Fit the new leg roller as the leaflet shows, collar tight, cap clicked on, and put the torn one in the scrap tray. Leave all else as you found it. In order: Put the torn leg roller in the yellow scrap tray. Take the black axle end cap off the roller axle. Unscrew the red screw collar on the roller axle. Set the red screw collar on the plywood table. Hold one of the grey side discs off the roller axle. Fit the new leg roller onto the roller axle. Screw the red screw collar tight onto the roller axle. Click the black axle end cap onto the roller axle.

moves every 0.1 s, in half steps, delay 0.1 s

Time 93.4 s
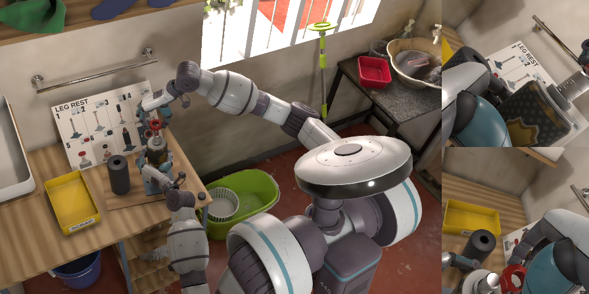C549 R462799534500600500400500499038t521528653i531585654m505586654e595781530 L461837527502516599600501498068t531489653i531401654m506400654e515861367

R498580583e505518496
R508596563e515528496
R517604547
R522610536
R525612531
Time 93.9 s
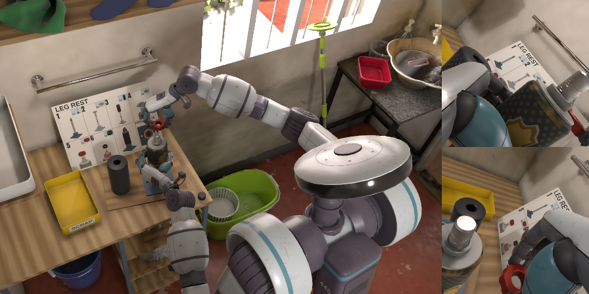C549 R463821551500600500400500498038t521528653i531585654m505586654e596786528 L461837527502516599600501498068t531489653i531401654m506400654e515861367

R524612528
R524612528
R523612530t505537489
R522612532e513536485
R519610529e506532484
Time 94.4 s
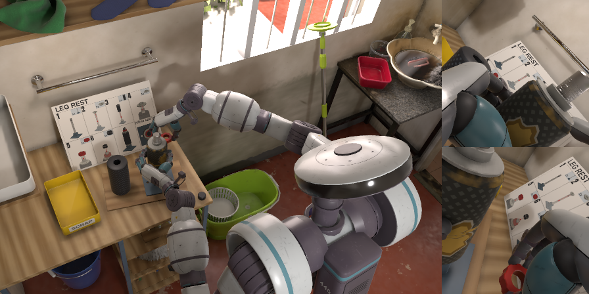C549 R470848558500600500400500498038t521528653i531585654m505586654e601799524 L461837527502516599600501498068t531489653i531401654m506400654e515861367

R515610527e498532482
R508604520e490532479
R504590512
R498570506
R499552502
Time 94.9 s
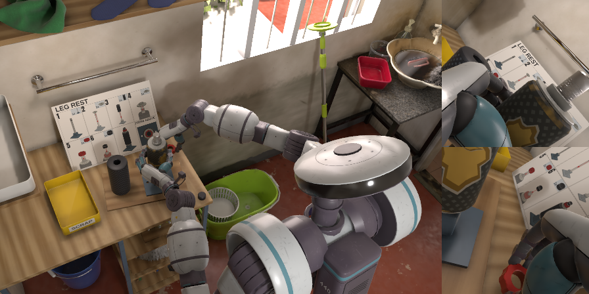C549 R473873563500600500400500498038t521528653i531585654m505586654e600806520 L461837527502516599600501498068t531489653i531401654m506400654e515861367

R497536501
R499526502
R499518502
hold
hold
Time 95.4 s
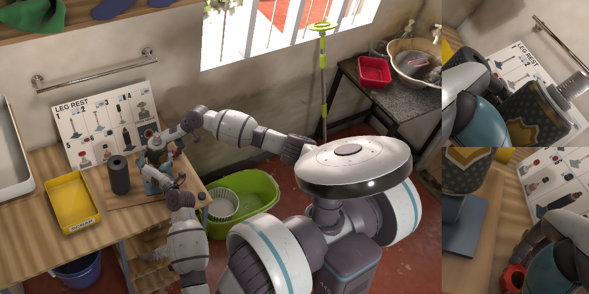C549 R473879563500600500400500498038t522528653i531585654m505586654e598809517 L461837527502516599600501498068t531489653i531401654m506400654e515861367

Rt502519496i499488497m501493498
R499510502t501500500i500499500m500499500
Rt500499500i500501500m500501500
R501508503
Rt500499500i500501500m500501500
R501504503i500501500m500501500
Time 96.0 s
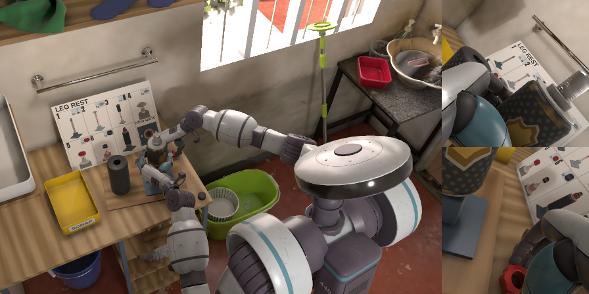C549 R473879563500600500400500498041t521526653i531587654m505588654e598809517 L461837527502516599600501498068t531489653i531401654m506400654e515861367

R499488502t500495500i500505500m500505500
R499470502t500492500i500510500m500509500 L498520499
R498446503t500490500i499512500m500511500
R499436502t500494500i499508500m500507500
R497434501t500498500
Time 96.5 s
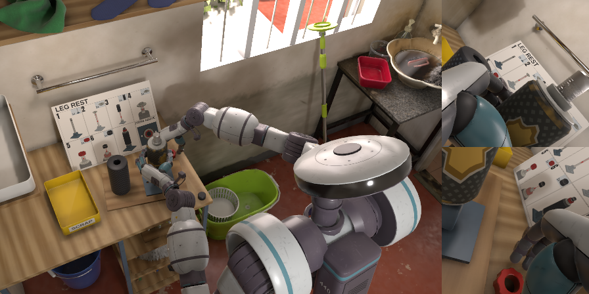C549 R473873563500600500400500499057t521519653i531596655m505596655e600808519 L461837527502516599600501498068t531489653i531401654m506400654e515861367

R499444502e509474518 L498522499
R499466502
hold
hold
hold
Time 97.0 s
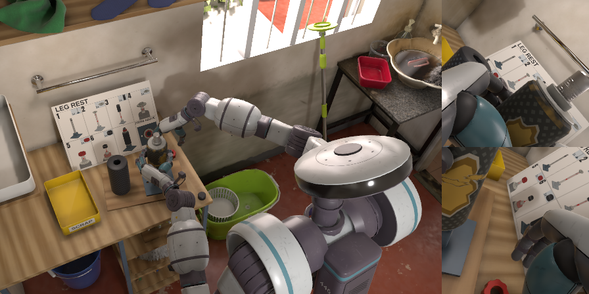C549 R473861563500600500400500499063t521517653i530599654m505600655e602803522 L461837527502516599600501498068t531489653i531401654m506400654e515861367

hold
Rt500499500i500501500m500499500
Rt500493501i498509501m501486494
Rt500482501i495516501m501465474
Rt501478500i493525499m502458451
Rt501478498i494522497m503470448
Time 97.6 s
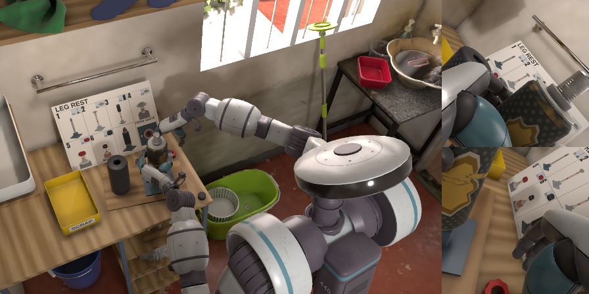C549 R473861563500600500400500499066t521509654i528608656m506584647e602803522 L461837527502516599600501498068t531489653i531401654m506400654e515861367

Rt500485498m502488469
Rm501497489
Rm500500494
hold
hold
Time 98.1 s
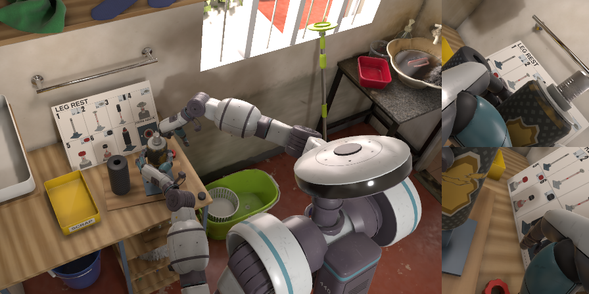C549 R473861563500600500400500499085t521486652i522630653m509554597e602803522 L461837527502516599600501498068t531489653i531401654m506400654e515861367

hold
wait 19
R496484499t500509502i499490502
R492464497t500512502i499486502
R486440493t500514501i500485501
R480432484498500499500t500512500i500488500
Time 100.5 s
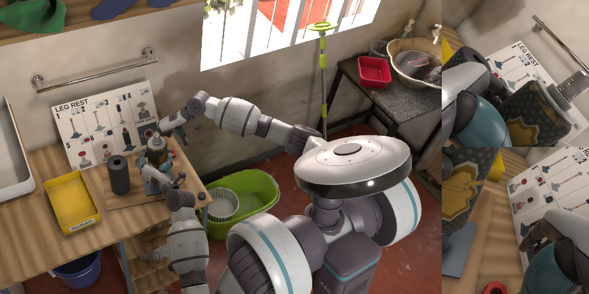C549 R472858563500600500400500499075t521493653i521621654m508554593e602802523 L461837527502516599600501498068t531489653i531401654m506400654e515861367

R474422478497500498500t500510500i500490500
R469418474496500499500t500510500i500489497
R468414476494500501500t500509498i501489491
R469416474493500500500t501510493i502489486e476460510
R473414475491500499500t501510486i502492486e477458513
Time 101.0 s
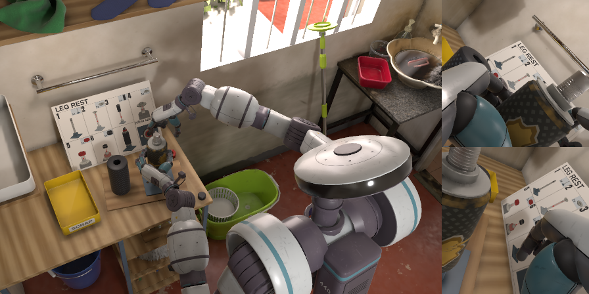C549 R467837557499600498400499499047t521510653i522601651m508554593e599795526 L461837527502516599600501498068t531489653i531401654m506400654e515861367

R478414476489500498500t502510482i501497492e478460512
R486416471487500498500t502508490i501498497e483468508
R489416466486500500500t501504496i501497497e488470507
R494420455486500500500t500501497i500499497
R497430447484500499500t501500497
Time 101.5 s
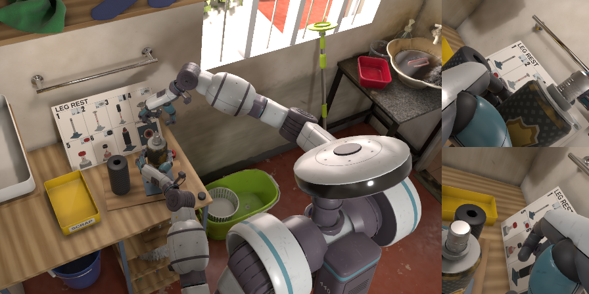C549 R462815549500599489400500499029t524524637i524593638m508554593e594786528 L461837527502516599600501498068t531489653i531401654m506400654e515861367

R499440437481498499500t501499497i500501499
R499452430481498499500t500499499
R500478428481500499500
R499498434484500499500
R499528458
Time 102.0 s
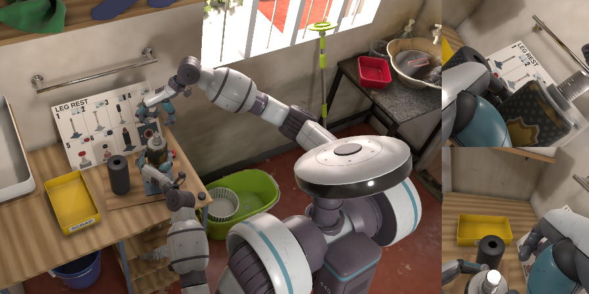C549 R463801532500597475400500499029t524524633i524592635m508554593e594785528 L461837527502516599600501498068t531489653i531401654m506400654e515861367

R497546483496500499500
R497556501e509522494
R498552503
R498544503
R496538502
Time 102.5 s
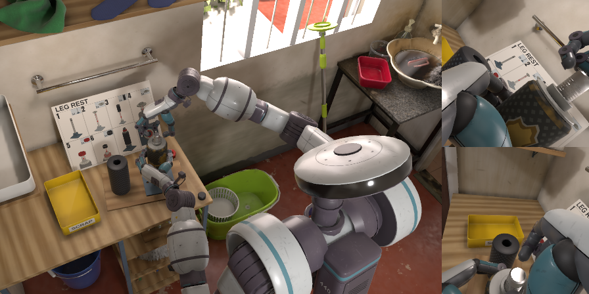C549 R463810526500596471400500499029t524524633i524592635m508554593e595791526 L461837527502516599600501498068t531489653i531401654m506400654e515861367

R496526502
R499522502
R499514502
hold
R496502502
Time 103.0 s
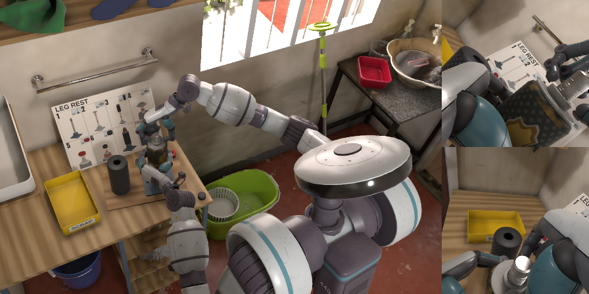C549 R463816526500596471400500499029t524524633i524592635m508554593e596794525 L461837527502516599600501498068t531489653i531401654m506400654e515861367

hold
hold
R498510503t500503500i500497500
R498514503t500505500i500495500
hold
R497506501t500504500i501495500
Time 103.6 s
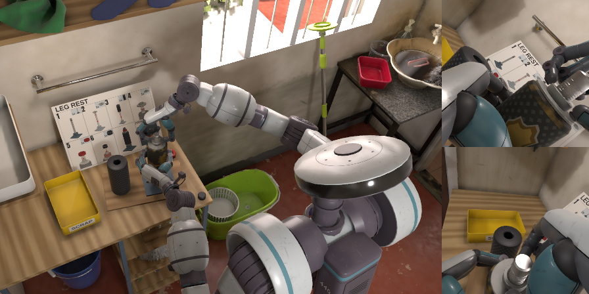C549 R463818526500596471400500499026t524526633i525590635m508554593e596794525 L461837527502516599600501498068t531489653i531401654m506400654e515861367

Rt500503500i501495500
Rt500503500i501495500
Rt500498500i500495500
Rt500500499i500499500
Rt500503499i500497499m500500497
Rt501508498i501495497m500499496
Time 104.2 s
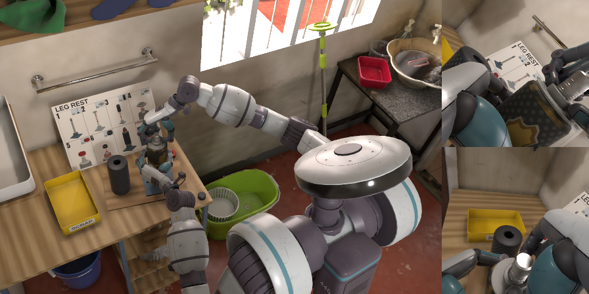C549 R463818526500596471400500499020t524528633i526583635m508554593e596795525 L461837527502516599600501498068t531489653i531401654m506400654e515861367

Ri501494497
Rt500508498i501491497m500500496
R496502502t500506499i501493498m500500496
Rt500503499i501495499m500500496
R496500502t500502499i501496499m500500496
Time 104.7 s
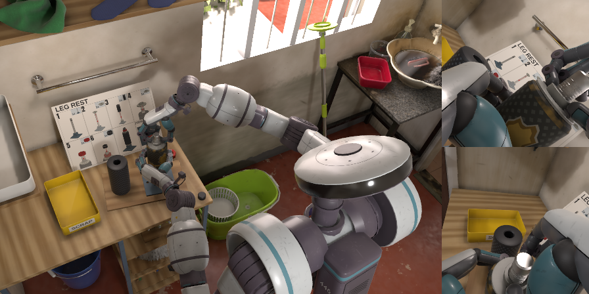C549 R463818526500596471400500499017t525531633i526583635m508554587e596795525 L461837527502516599600501498068t531489653i531401654m506400654e515861367

R497490501t500503499m500500496 L498518499
R497478501t500504499i501494498m500500496 L498514499
R496464502t500503499i501495499m500500497 L498512499
R496460502t500504498i501494498m500501497 L498508499
R497458501t500505498 L498506499
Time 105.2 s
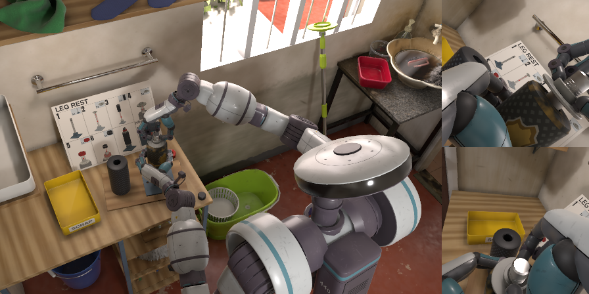C549 R463814526500596471400500499017t525531634i526583635m508554581e596793526 L461837527502517599600501498068t530489653i531401654m506400654e515861367

R499458502i501493497m500502498 L498502499e489498498
R506454506501500503500t500507497i501492497 L498490499e484496499
R518452512503502507500i501491497 L498474499e480494501
R548454530509506516500t500506497i501493497 L498450499t498462494e474492507
R577464547513510523500t500503498i501495498 L499434497e467490509
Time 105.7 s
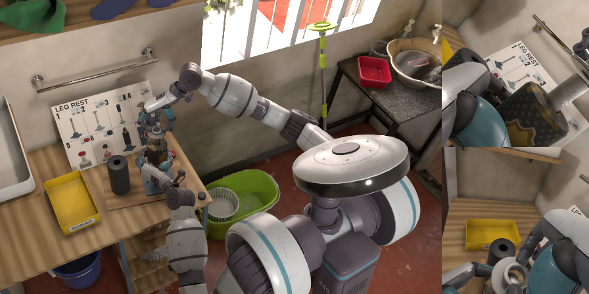C549 R464802527498596472400498499018t525531633i526583635m508556578e597788528 L460834527502517598600500498068t527489653i529401654m505399654e513860367

R599484557514514529500t500502499 L501426498e464488514
R607498560516514530500t500503499 L501424498e462488518
R608510558518512531500t500504498i501493497 L499426497t500461494e463488519
R607520555518512531500t500505498i501492497 L498430499e466488523
R607518552516512530500t500506497 L500424500e468488527
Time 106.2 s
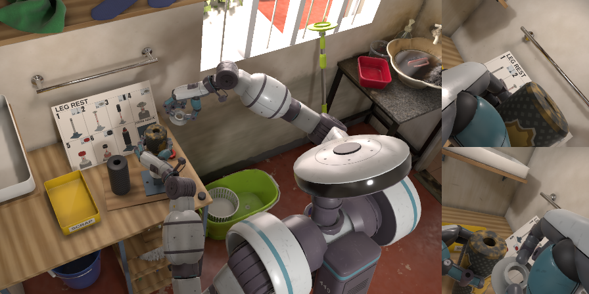C549 R486796541473595487404473507018t525531634i526583635m508556578e628796530 L461816527502518598600500498068t527489653i529401654m505399654e504858371

R609516554516512530500t500507497i501491497e644534462 L501424498e468486529
R606514554515512527500e635524460 L501430498e470486530
R600508555513510523500 L498426499e469484535
R581504547509508518500 L498428499499500502500t501461494e468484537
R561502538505504511500 L498428499e470482538
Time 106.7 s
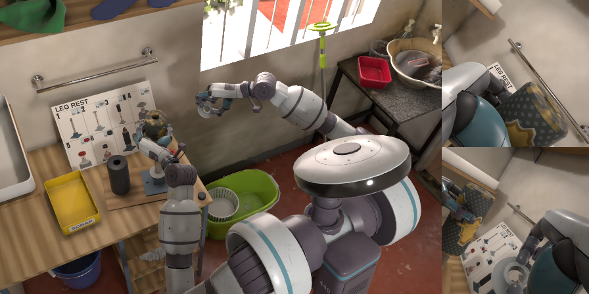C549 R511798556449586504415449511018t525532633i526583635m508556578e663804522 L461797527502517598600500498068t527489653i529401654m505399654e496854379

R532504521 L497436501e473482537
R511500509t500505498i501492497 L497444501e478484533
Rt500504498i501493497 L497472501e488490518
Rt500502499i501495498 L500492500t502461494e494496506
Le498500499
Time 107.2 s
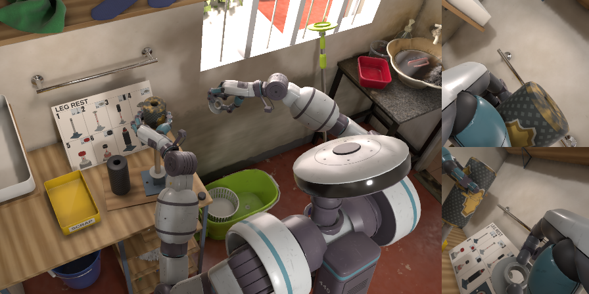C549 R519798561445583507417445511018t525532633i526583635m508556578e671804519 L460782527502518598600500498068t528489653i529401654m505400654e490850387

R501502498m500500501
Rt499502499 L500500500
hold
hold
R501500498
